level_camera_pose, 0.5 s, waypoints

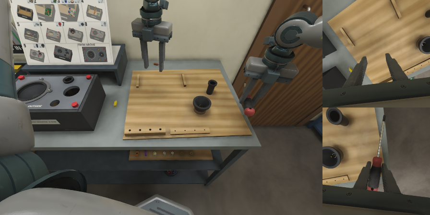R 334 410 377, 0 100 0, 95 0 -30, 30. L -31 343 507, 0 100 0, 94 0 -35, 54. Base. Camera 1323, 0 77 64, 100 0 0
R584602344500600500595500470030 L492586377500600500594500465054 B500500500

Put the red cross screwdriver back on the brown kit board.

R584605344500600500600500508021 L492586377501600500594499465054
